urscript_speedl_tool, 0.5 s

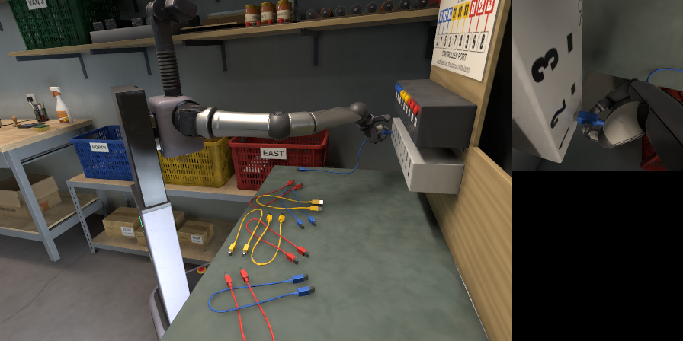R 475 340 1097, 85 6 53, -13 99 10, 7, tips 10 26 103, 13 53 105, 6 38 53, -8 36 47. Base. Camera 521, -3 39 92, 100 7 0

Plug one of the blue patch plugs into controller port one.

speedl(in_tool([-0.007, -0.001, -0.006, 0.13, 0.15, -0.30]), a=5)
rq_move(221)
set_thumb([0.002, 0.001, 0.002])
set_index([0.001, -0.002, 0.001])
set_middle([0.000, 0.000, 0.010])
set_ring([0.000, -0.002, 0.012])
set_base([0.000, 0.000, 0.000])
